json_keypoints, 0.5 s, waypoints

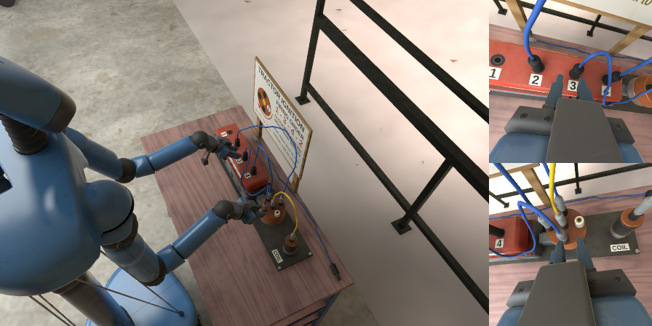R 584 -233 962, 71 -11 -70, -19 -98 -4, 25. L 694 54 970, 66 -22 -72, -27 -96 5, 30. Base. Camera 41 -757 2319, 39 45 -81, 77 -64 1
{"right": {"points": [498.7, -219.8, 1046.1, 587.9, -211.0, 963.2, 579.2, -255.4, 961.4]}, "left": {"points": [614.7, 79.9, 1055.9, 687.4, 29.9, 970.8, 700.6, 78.0, 968.6]}, "base": [0.0, 0.0, 0.000]}

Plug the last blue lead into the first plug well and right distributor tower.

{"right": {"points": [482.4, -278.7, 1064.6, 570.1, -278.7, 975.9, 535.5, -336.3, 967.6]}, "left": {"points": [602.0, 150.6, 1108.0, 670.2, 95.2, 1022.5, 683.2, 143.0, 1016.5]}, "base": [-0.2, 0.0, 0.000]}
